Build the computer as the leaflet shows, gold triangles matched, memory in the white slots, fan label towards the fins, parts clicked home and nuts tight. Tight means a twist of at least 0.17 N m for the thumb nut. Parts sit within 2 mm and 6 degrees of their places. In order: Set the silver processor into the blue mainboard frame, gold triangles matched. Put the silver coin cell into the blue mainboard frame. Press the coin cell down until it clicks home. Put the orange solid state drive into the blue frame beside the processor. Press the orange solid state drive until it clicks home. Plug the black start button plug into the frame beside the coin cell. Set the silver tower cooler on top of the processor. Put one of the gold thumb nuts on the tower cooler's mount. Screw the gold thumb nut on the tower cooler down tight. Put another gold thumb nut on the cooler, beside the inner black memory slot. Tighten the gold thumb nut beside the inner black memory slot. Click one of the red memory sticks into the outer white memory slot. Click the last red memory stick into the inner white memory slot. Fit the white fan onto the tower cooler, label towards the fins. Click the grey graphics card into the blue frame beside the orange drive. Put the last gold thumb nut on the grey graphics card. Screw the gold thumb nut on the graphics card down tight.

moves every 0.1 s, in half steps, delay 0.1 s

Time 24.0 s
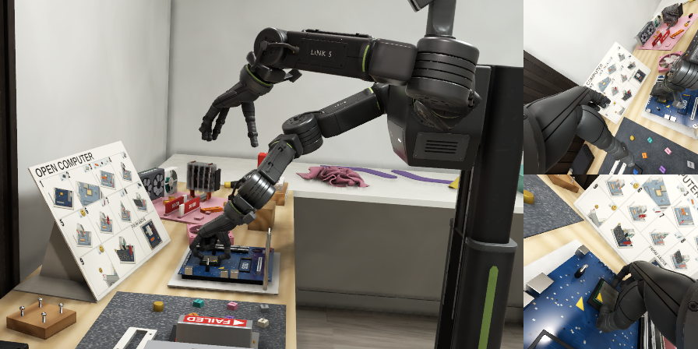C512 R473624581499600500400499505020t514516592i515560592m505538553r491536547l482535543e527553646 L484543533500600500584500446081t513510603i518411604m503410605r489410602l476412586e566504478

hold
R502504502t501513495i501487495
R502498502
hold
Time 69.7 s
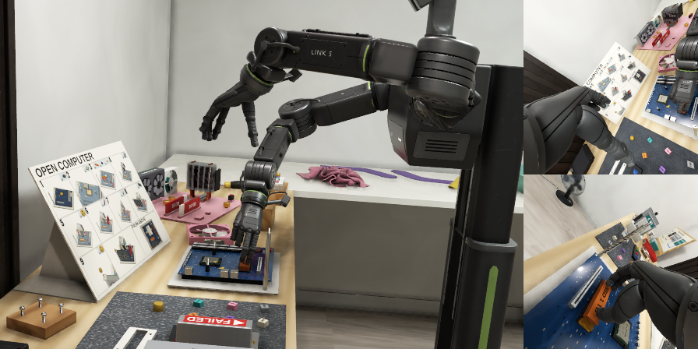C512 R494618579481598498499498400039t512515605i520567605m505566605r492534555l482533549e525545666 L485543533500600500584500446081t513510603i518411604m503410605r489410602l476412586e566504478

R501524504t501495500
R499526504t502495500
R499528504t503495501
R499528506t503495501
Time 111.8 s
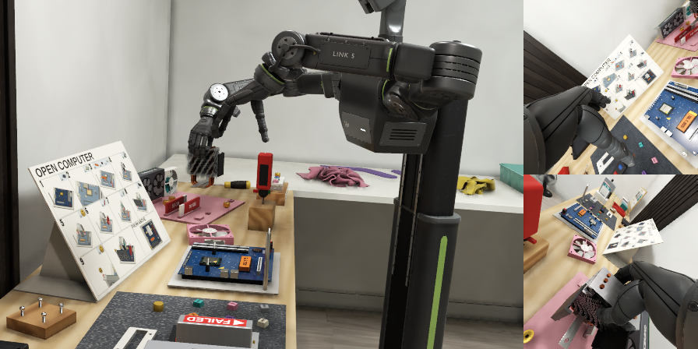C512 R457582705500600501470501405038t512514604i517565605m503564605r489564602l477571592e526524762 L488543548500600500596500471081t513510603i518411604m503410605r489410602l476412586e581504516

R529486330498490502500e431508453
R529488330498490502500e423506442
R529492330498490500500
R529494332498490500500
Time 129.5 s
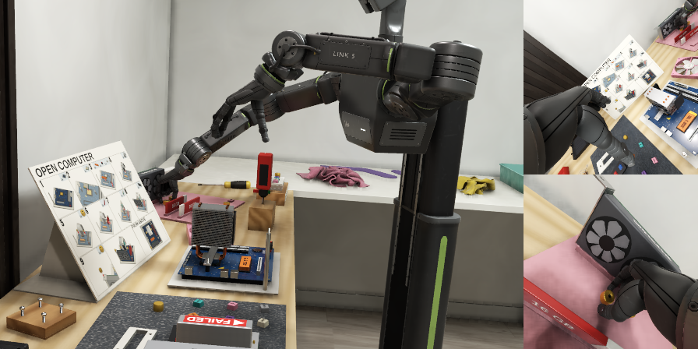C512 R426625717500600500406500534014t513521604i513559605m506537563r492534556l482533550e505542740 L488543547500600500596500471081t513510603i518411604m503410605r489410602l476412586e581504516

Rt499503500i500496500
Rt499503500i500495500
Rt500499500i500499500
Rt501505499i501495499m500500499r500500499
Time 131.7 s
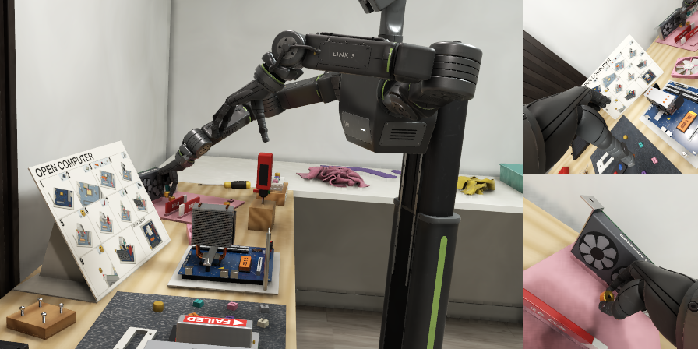C512 R426616717500600500406500534008t513525604i513554605m506538553r492535548l482534543e507539743 L488543547500600500596500471081t513510603i518411604m503410605r489410602l476412586e581504516

R504348501e516438534
R504340501r500501499e516438530
R504336501e517442526
R504336501e514448520
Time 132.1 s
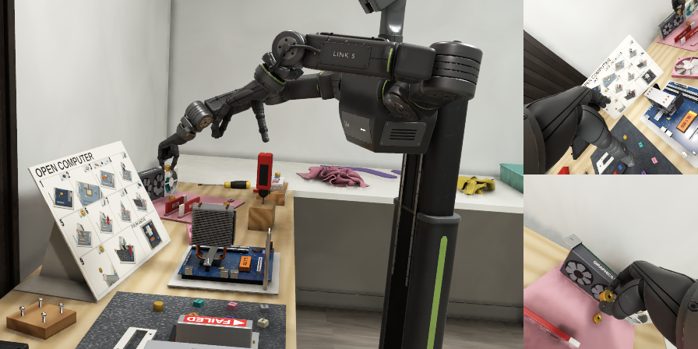C512 R426593717500600500406500534008t513525604i514554606m506538553r491535547l482535543e510530749 L488543547500600500596500471081t513510603i518411604m503410605r489410602l476412586e581504516

R504334501e508452513
R504334501e505452509
R502338500e500454500
R502344500e497450496
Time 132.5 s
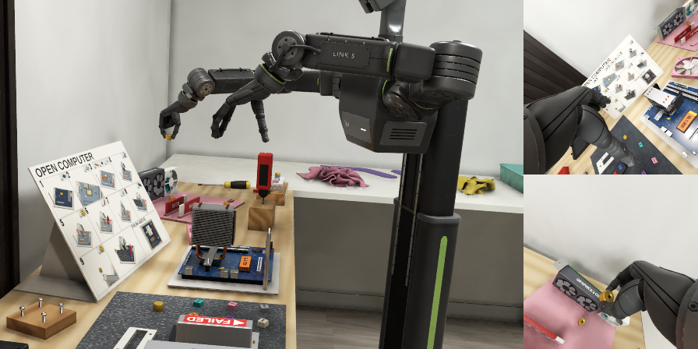C512 R426567717500600500406500534008t513525604i514554606m506538553r491536547l482535543e512522752 L488543547500600500596500471081t513510603i518411604m503410605r489410602l476412586e581504516

R504362501e497442494
R504384501e495444491
R504422501e499456494
R502456500e497474494
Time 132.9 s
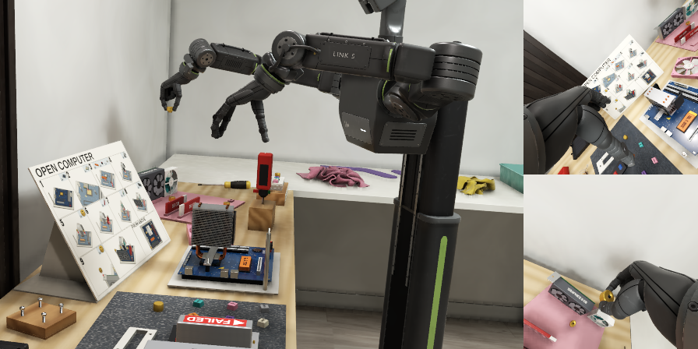C512 R426546717500600500406500534008t513525604i514554606m506538553r491536547l482535543e511514751 L488543547500600500596500471081t513510603i518411604m503410605r489410602l476412586e581505516

Re497490496
hold
hold
hold
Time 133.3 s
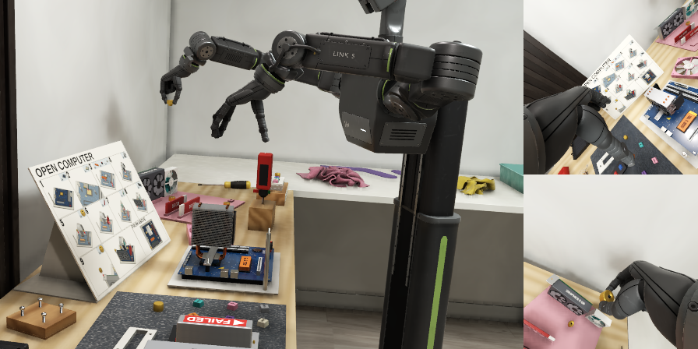C512 R426543717500600500406500534008t513525604i514554606m506538553r491536547l482535543e511511751 L488543547500600500596500471081t513510603i518411604m503410605r489410602l476412586e581505516

hold
B502502506
B506504517
B511507529
Rt502514496 B515511541
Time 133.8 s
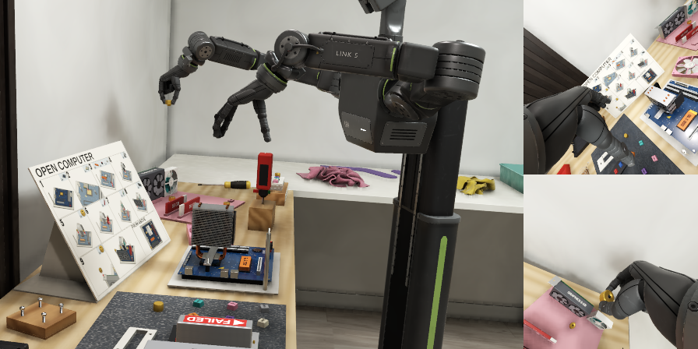C512 R424543714500600499405500532008t513525604i514554606m506538553r491536547l482535543e508511748 L490543545500600500596500473081t513510603i518411604m503410605r489410602l476412586e583504515

B519514551
B523516561
B525518568
B527520575
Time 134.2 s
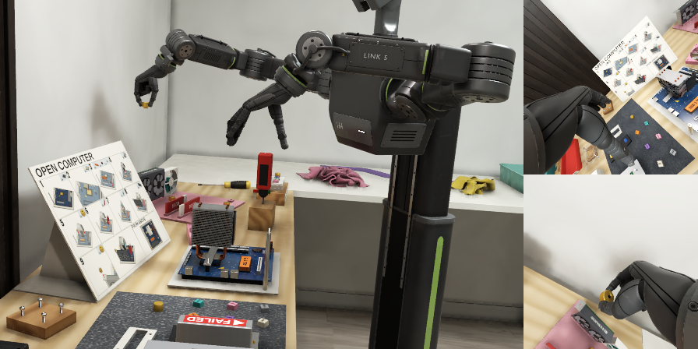C512 R410543682500600500402500518008t514525604i514554606m506538553r491536547l482535543e489511729 L499543524500600500599500487081t513510603i518411604m503410605r489410602l476412586e596504508

B528522579
B529522581
B529522581
B529521580
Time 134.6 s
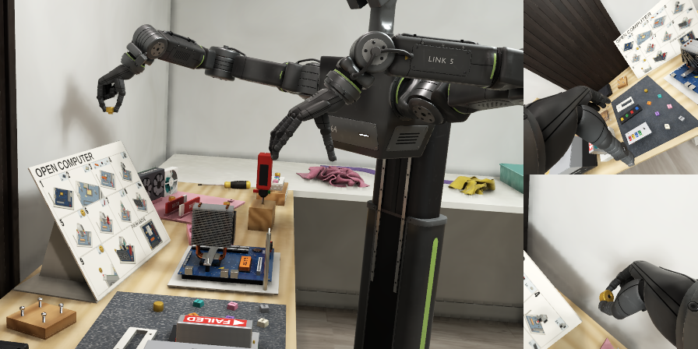C512 R398543629500600500400500496008t514525604i514554606m506538553r491536547l482535543e465511692 L520543495500600500600500509081t513510603i518411604m503410605r489410602l476412586e618504501

B528521576
B526519571
B523517563
B519514555
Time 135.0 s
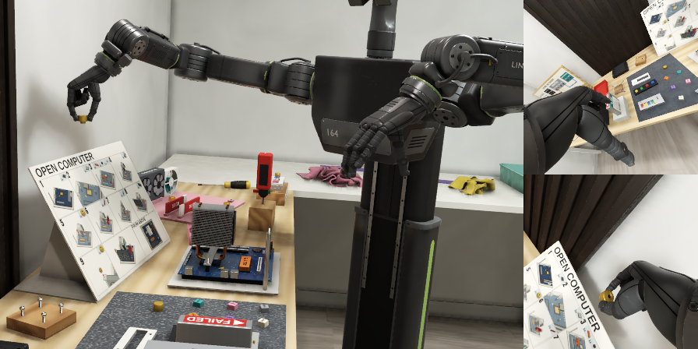C512 R398543575500600500403500474008t514525604i514554606m506538553r491536547l482535543e449511652 L546543471500600500595500531081t513510603i518411604m503410605r489410602l476412586e640505499

B516512544
B512509533
B508505521
hold
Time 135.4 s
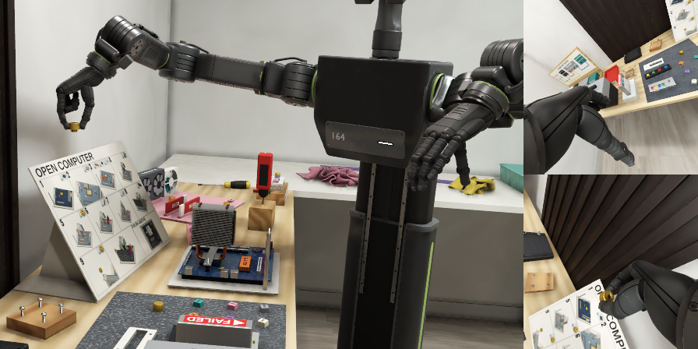C512 R404543543500600500408500461008t514525604i514554606m506538553r491536547l482535543e444511626 L565543460500600500590500543081t513510603i518411604m503410605r489410602l476412586e654505501

Rt503514496i501486495
hold
hold
hold
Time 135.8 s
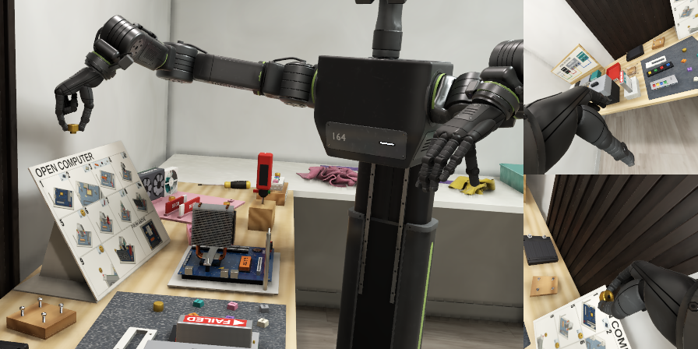C512 R405543540500600500408500460008t515525604i513553605m506538553r491536547l482535543e444511623 L567543460500600500590500545081t513510603i518411604m503410605r489410602l476412586e656505501

hold
R514496504500486500500t499514495
R526492512500472500500e504494530
R542490523500452500500e507494549
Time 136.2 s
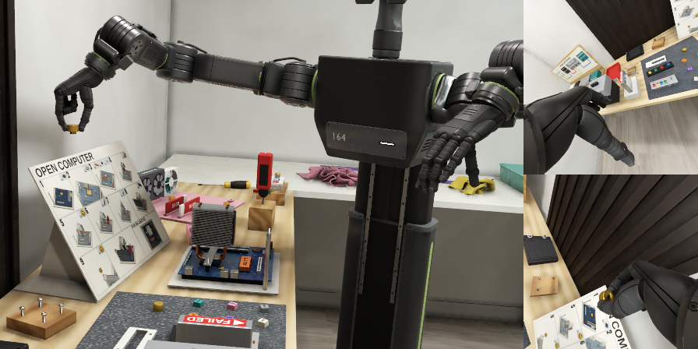C512 R405543540500600500409500459008t516525604i513553605m506538553r491536547l482535543e444511623 L567543459500600500590500545081t513510603i518411604m503410605r489410602l476412586e656504501

R556490527500436500500
R565492529500426500500
R574494530500420500500
R578496532500418500500
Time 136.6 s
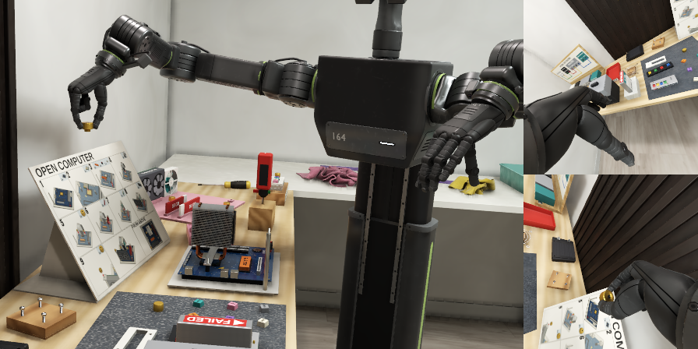C512 R413542543500600500425500434008t515525604i513553605m506538553r491536547l482535543e445511632 L567543460500600500590500545081t513510603i518411604m503410605r489410602l476412586e656505501

R582498534499418498500
R585502537499418498500
R587506537499418498500t499514496
R587512537500418500500
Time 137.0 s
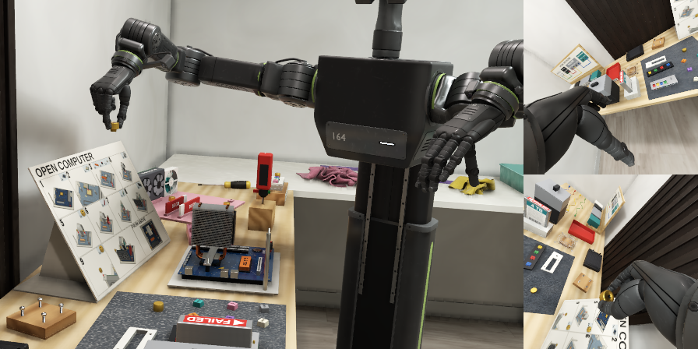C512 R425542548500600500460500408008t515525604i513553605m506538553r491536547l482535543e447514642 L567543459500600500590500545081t513510603i518411604m503410605r489410602l476412586e656504501

R589518536502418499500
R589524536502418499500
R590532537502418499500
R590540537500416497500
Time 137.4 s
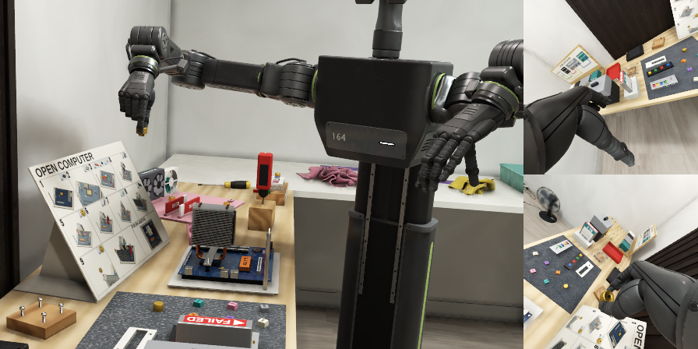C512 R438544553499600501503501400008t513525604i513553605m506538553r491536547l482535543e449516648 L567543460500600500590500545081t513510603i518411604m503410605r489410602l476412586e656504501

R589548538500418497500
R587560537500418497500
R585572537500418500500
R582590534500418500500
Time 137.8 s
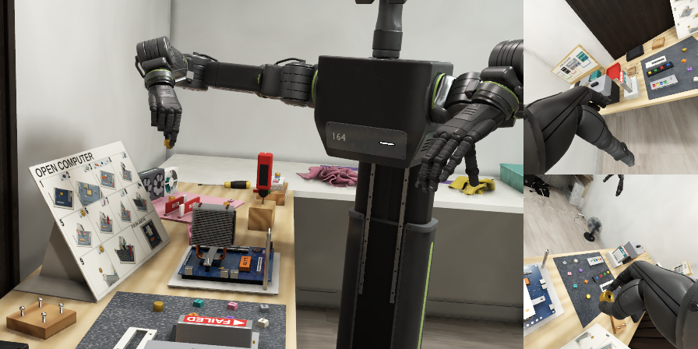C512 R452551559499600500546501411008t513525604i513553605m506538553r491536547l482535543e451517651 L567543460500600500590500545081t513510603i518411604m503410605r489410602l476412586e656504501

R579606533502418499500
R571622530502422499500
R561634527502428499500
R550642523500438497500
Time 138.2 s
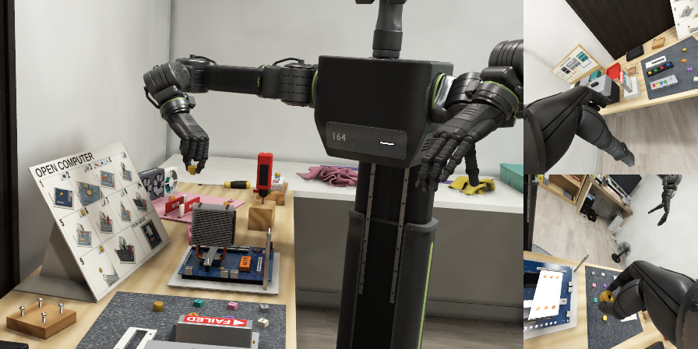C512 R464567564499600500579501439008t513525604i513553605m506538553r491536547l482535543e450519649 L567543460500600500590500545081t513510603i518411604m503410605r489410602l476412586e656504501

R541646518499450498500e481522451
R527638514500468500500
R518622509498482501500
R509596508
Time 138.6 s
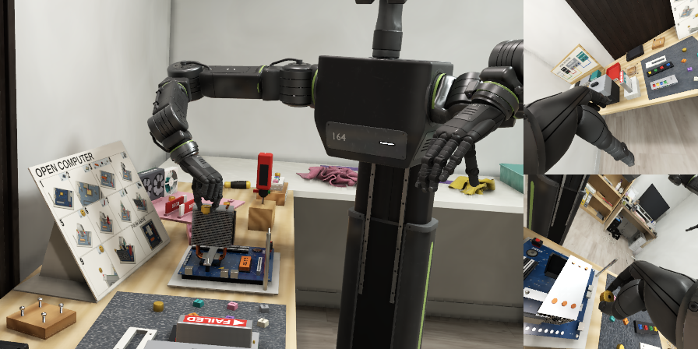C512 R471590567500600500594500465008t513525604i513553605m506538553r491536547l482535543e447523642 L567543459500600500590500545081t513510603i518411604m503410605r489410602l476412586e656504501

R507572505
R504544505
R501522502
hold
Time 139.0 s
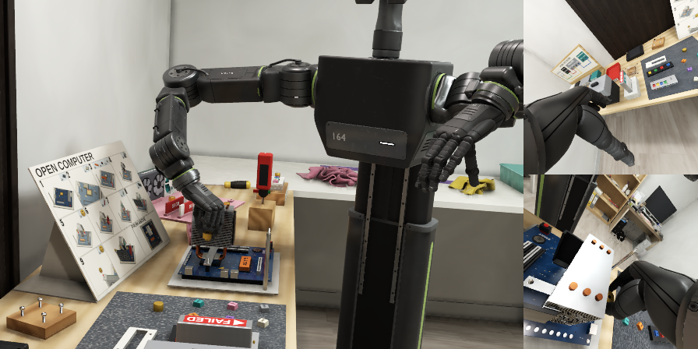C512 R472603567500600500595500469008t513525604i513553605m506538553r491536547l482535543e446526638 L567543459500600500590500545081t513510603i518411604m503410605r489410602l476412586e656504501

hold
hold
R504504499500498500500
R506510498500498497500
R506516498
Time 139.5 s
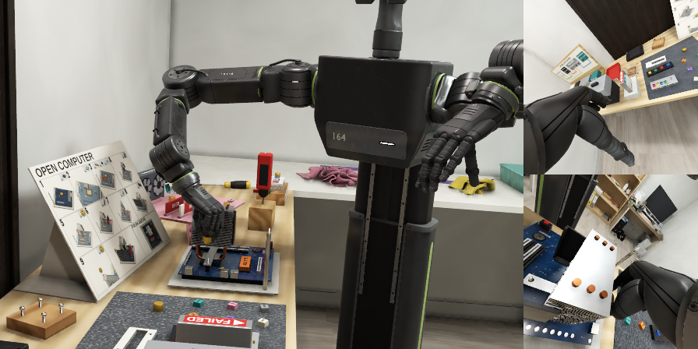C512 R472605567500600500595500469008t513525604i513553605m506538553r491536547l482535543e446527637 L567543459500600500590500545081t513510603i518411604m503410605r489410602l476412586e656504501

R504520499
R503522500
R501520502
R501514502
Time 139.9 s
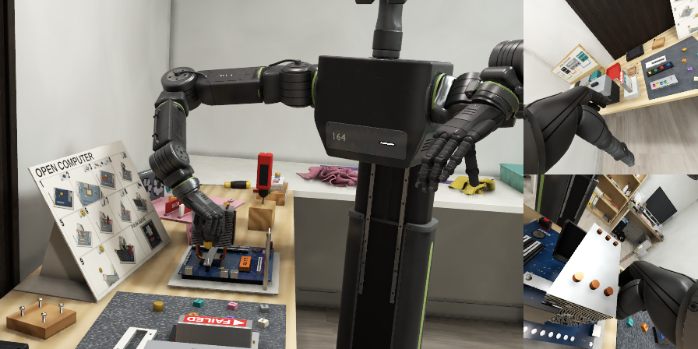C512 R473608567501600500595499469008t513525604i513553605m506538553r491536547l482535543e446528635 L567543459500600500590500545081t513510603i518411604m503410605r489410602l476412586e656504501

hold
hold
R501500502
hold
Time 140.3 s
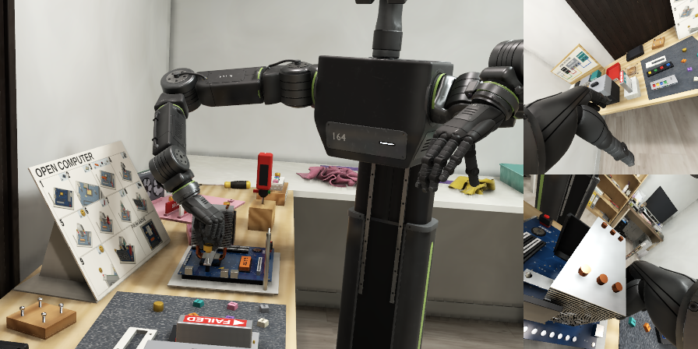C512 R473609567501600500595499469008t513525604i513553605m506538553r491536547l482535543e446529635 L567543459500600500590500545081t513510603i518411604m503410605r489410602l476412586e656504501

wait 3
R500502500498498501500
R502506499
R502510499
R501510502
R501510502
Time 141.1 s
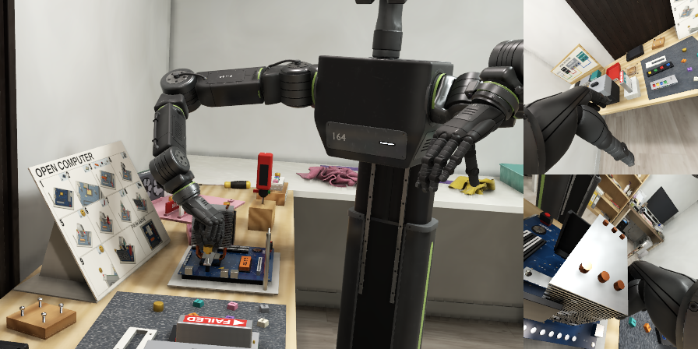C512 R473610566500600500595499470008t513525604i513553605m506538553r491536547l482535543e446529634 L567543459500600500590500545081t513510603i518411604m503410605r489410602l476412586e656504501

R501510502
R501512502
R501512502
R501512502
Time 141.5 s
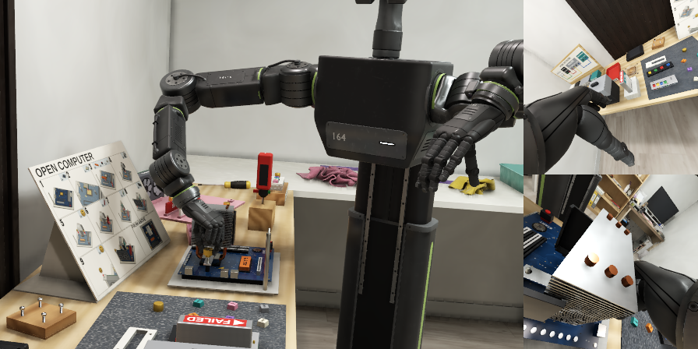C512 R473612566500600500595499470008t513525604i513553605m506538553r491536547l482535543e446530633 L567543459500600500590500545081t513510603i518411604m503410605r489410602l476412586e656504501

R501510502
R501510502
R501510502
R501508502
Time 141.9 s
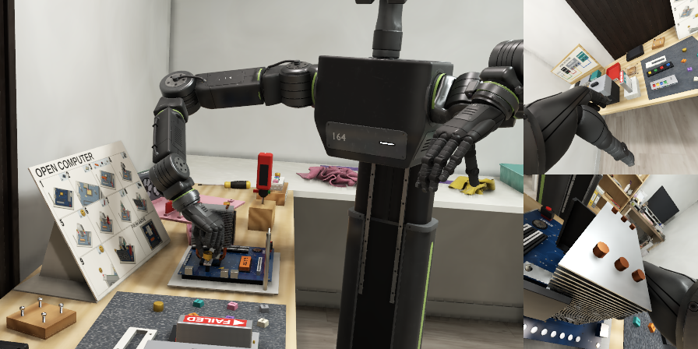C512 R473614566500600500595499470008t513525604i513553605m506538553r491536547l482535543e445531633 L567543459500600500590500545081t513510603i518411604m503410605r489410602l476412586e656504501

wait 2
Rt501514496
Rt500501499i500499499m500500501r500500501l500500501
Rt500495500i500505500m500500502r500499502l500499502
Rt496496500i503504500m500500503
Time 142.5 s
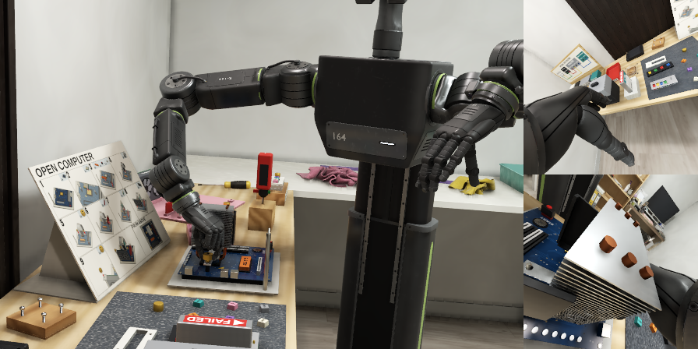C512 R473615567500600500595499470009t514524604i513553605m506538553r491536547l482535543e446531632 L567543460500600500590500545081t513510603i518411604m503410605r489410602l476412586e656504501

Rt491499500i508502500r500499502
Rt488503500i512497500m500500502l501500501
Rt488506500i511495500r500500502l501500501
Rt495508500i505493500m500500501
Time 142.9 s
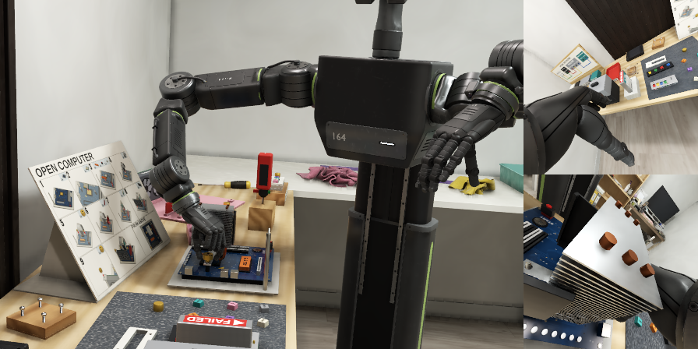C512 R473615566500600500595499470013t506521604i520556605m506538556r492534550l482534545e445531632 L567543459500600500590500545081t513510603i518411604m503410605r489410602l476412586e656504501

Rt504512499i498489498m500500501l500500501
Rt511515498i493485496
Rt514511499i493487496m500500501l500500501
Rr500500501
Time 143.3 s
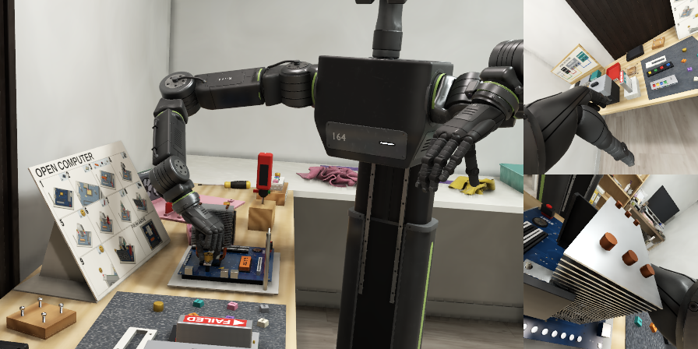C512 R473615566500600500595499470001t501529604i524548605m506538557r492535551l482534546e446531632 L567543459500600500590500545081t513510603i518411604m503410605r489410602l476412586e656504501

Rt513510498i494489495
Rt513512496
Rt512514495i495487494m500500501
Rt512515495
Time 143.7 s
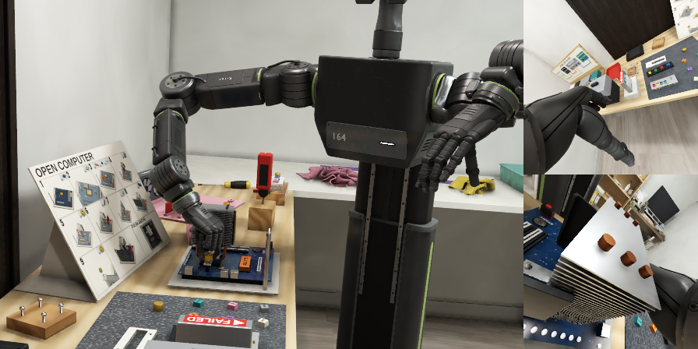C512 R473615566500600500595499470005t505526605i521550606m506538558r492535552l482534546e445531632 L567543459500600500590500545081t513510603i518411604m503410605r489410602l476412586e656504501

Rt511516494i496486494
Rt510517494
hold
Rt504500500i496501500
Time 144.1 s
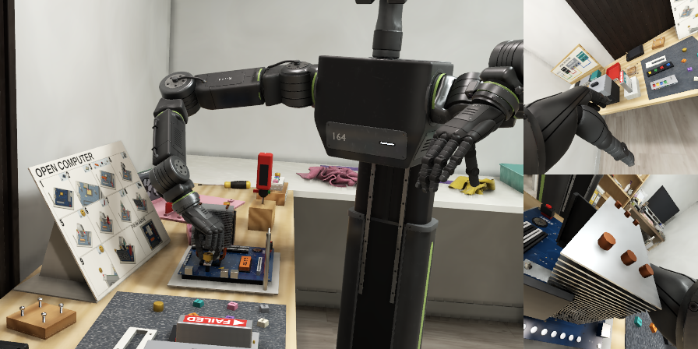C512 R473615566500600500595499470008t510524605i516552606m506538559r492535552l482534546e445531632 L567543459500600500590500545081t513510603i518411604m503410605r489410602l476412586e656504501

Rt503498500i497503500
Rt503496499i498505499
Rt500497499
Rt494499500i505502500
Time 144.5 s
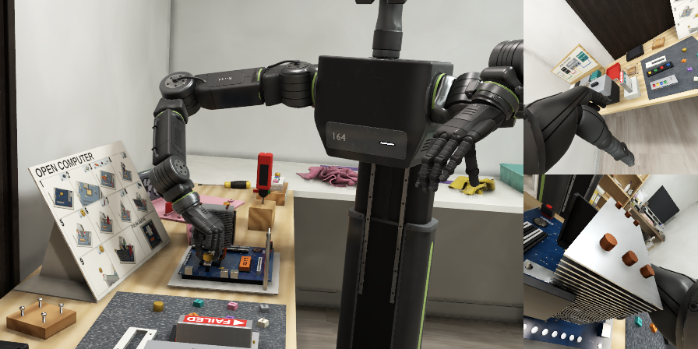C512 R473615567500600500595499470012t514522605i513555605m506538559r492535552l482534546e446531632 L567543459500600500590500545081t513510603i518411604m503410605r489410602l476412586e656504501

Rt488502500i510498500
Rt486505500i513495500
Rt491507500i509493500
Rt500510500i501491499
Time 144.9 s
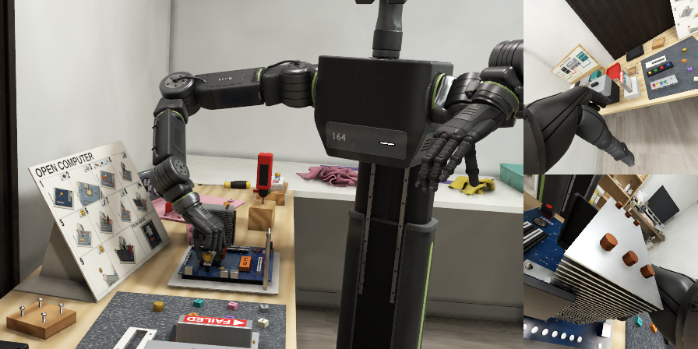C512 R473615566500600500595499470012t504522605i522555605m506538559r492535552l482534546e446531632 L567543459500600500590500545081t513510603i518411604m503410605r489410602l476412586e656504501

Rt509514498i494486496
Rt512516497i492484494
Rt513511498i494489496
Rt513511498
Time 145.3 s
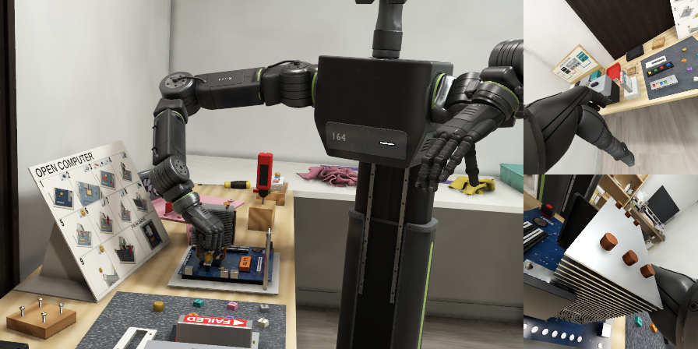C512 R473615566500600500595499470002t502529605i523549605m506538559r492535552l482534546e446531632 L567543459500600500590500545081t513510603i518411604m503410605r489410602l476412586e656504501

Rt513511497i495488495
Rt513513496
Rt512514495i495487494
Rt512515494
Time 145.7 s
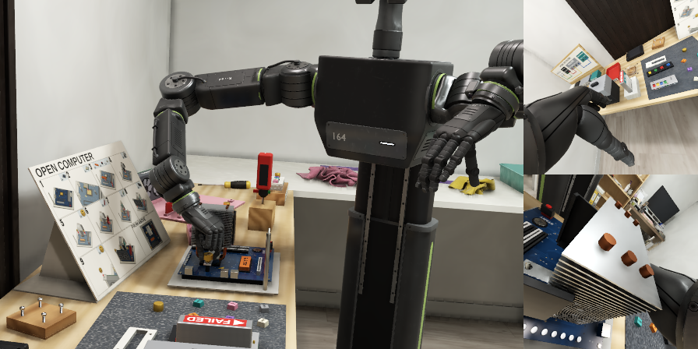C512 R473615566500600500595499470005t505526605i521550605m506538559r492535552l482534546e445531632 L567543459500600500590500545081t513510603i518411604m503410605r489410602l476412586e656504501

Rt512516494i496485494
hold
Rt509518494i499484494
Rt503500500i498502500
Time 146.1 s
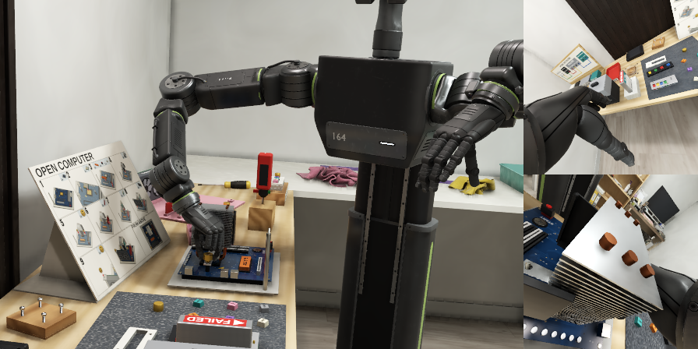C512 R473615566500600500595499470008t511524605i515553606m506538559r492535552l482534546e446531632 L567543459500600500590500545081t513510603i518411604m503410605r489410602l476412586e656504501

Rt502497500i498505500
Rt500496500
Rt496497499i503503499
Rt490500499i509500499
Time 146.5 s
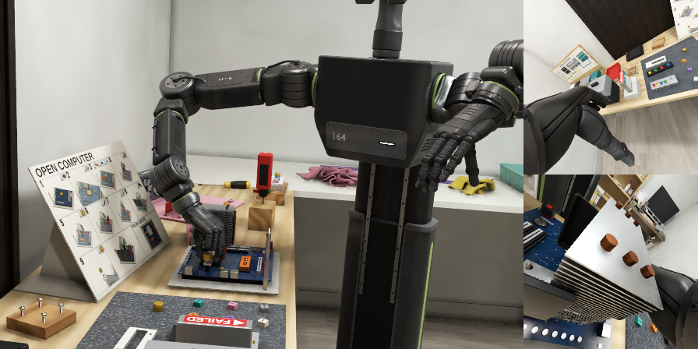C512 R473615567500600500595499470013t515522605i512556606m506538559r492535552l482534546e446531632 L567543460500600500590500545081t513510603i518411604m503410605r489410602l476412586e656504501

Rt486504500i513496500
Rt488506500i512494500
Rt496509500i504492500
Rt506513498i496488497
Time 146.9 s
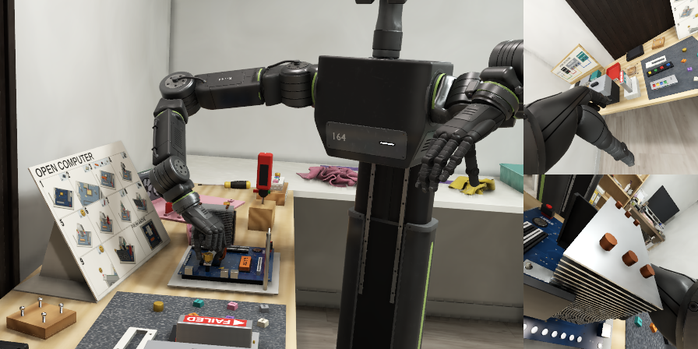C512 R473615566500600500595499470010t501523605i525554605m506538559r492535552l482534546e446531632 L567543459500600500590500545081t513510603i518411604m503410605r489410602l476412586e656504501

Rt512516497i492484495
Rt514511499i494488496
Rt513510499i494489496
Rt513511497i494489495
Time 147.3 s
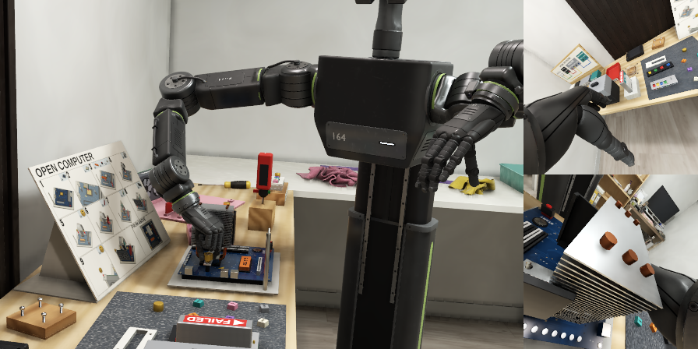C512 R473615566500600500595499470002t503529605i524548605m506538559r492535552l482534546e445531632 L567543459500600500590500545081t513510603i518411604m503410605r489410602l476412586e656504501

Ri494488494
Rt512514495
Rt512515495i495487494
Rt512516494i496486494
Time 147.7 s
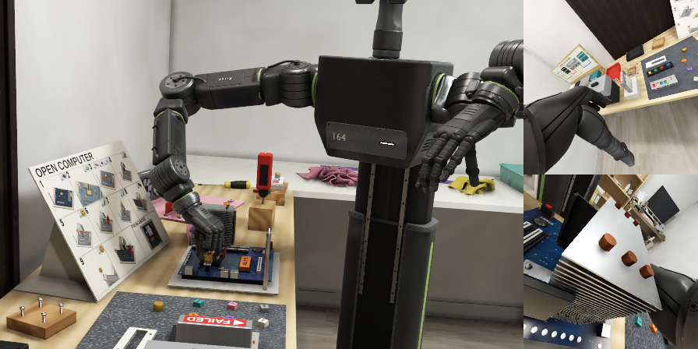C512 R473615566500600500595499470006t506526605i520550605m506538559r492535552l482534546e445531632 L567543459500600500590500545081t513510603i518411604m503410605r489410602l476412586e656504501

Rt511517494
hold
Rt504500499i498501500
Rt503497499i498504500
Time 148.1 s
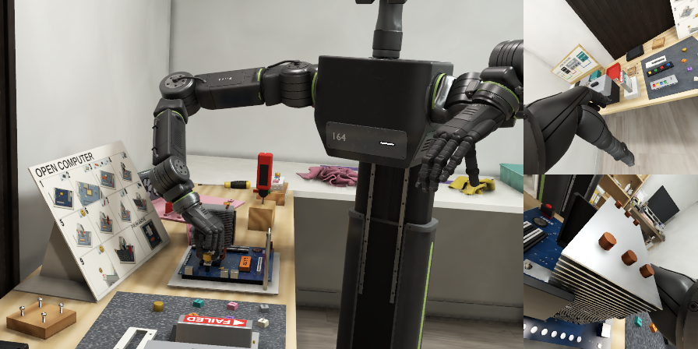C512 R473615566500600500595499470008t512524605i515553605m506538559r492535552l482534546e445531632 L567543459500600500590500545081t513510603i518411604m503410605r489410602l476412586e656504501

Rt502496499i498505500
Rt498497500i500503500
Rt492499500i506501500
Rt487503500i511497500
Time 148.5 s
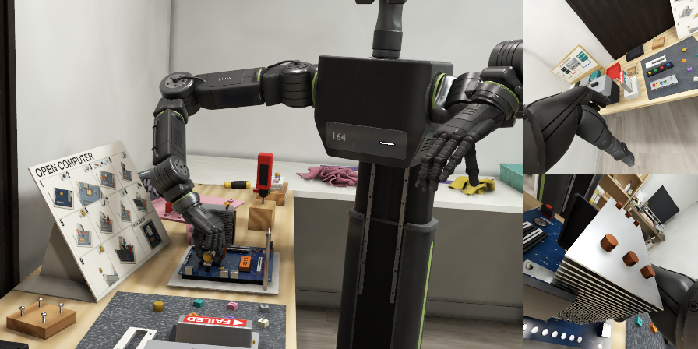C512 R473615567500600500595499470014t514521604i513557605m506538559r492535552l482534546e446531632 L567543460500600500590500545081t513510603i518411604m503410605r489410602l476412586e656504501

Rt487506500i513494500
Rt493508500i508493499
Rt502511500i500490498
Rt509515498i493486496
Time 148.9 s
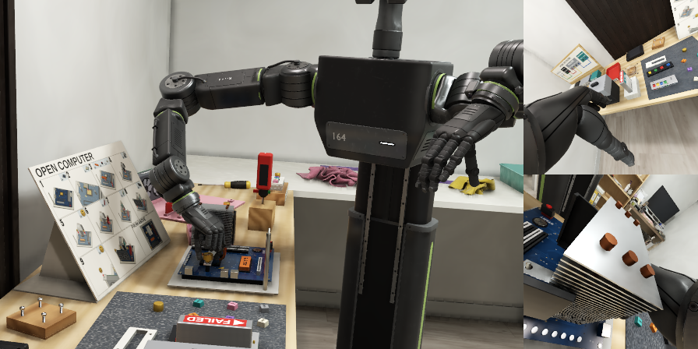C512 R473615566500600500595499470008t500525604i526552605m506538559r492535552l482534546e446531632 L567543459500600500590500545081t513510603i518411604m503410605r489410602l476412586e656504501

Rt512515497i492485495
Rt513510498i494489496
Rt514510498
Rt513511497i494489495
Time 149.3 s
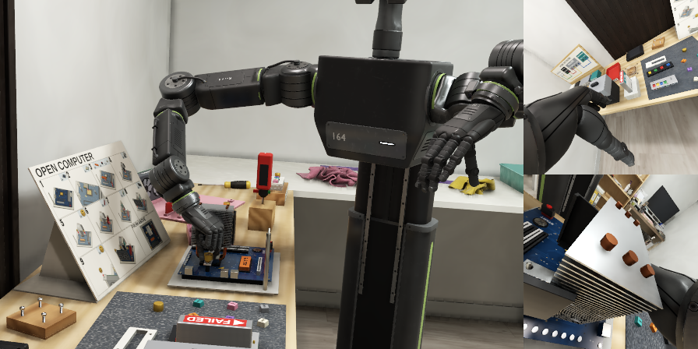C512 R473615567500600500595499470002t502529604i523548605m506538559r492535552l482534546e446531632 L567543460500600500590500545081t513510603i518411604m503410605r489410602l476412586e656504501

Rt513513496i494488494
Rt512515495
Rt511516494i496486494
Rt510517494
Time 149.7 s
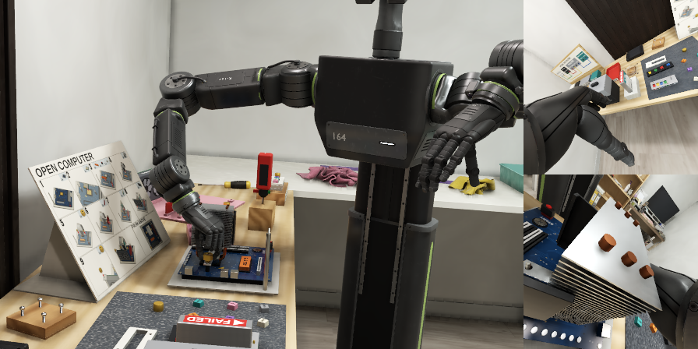C512 R473615566500600500595499470007t508525605i518551605m506538559r492535552l482534546e446531632 L567543459500600500590500545081t513510603i518411604m503410605r489410602l476412586e656504501

hold
hold
Rt501499499i499502500
Rt500496499i499505500
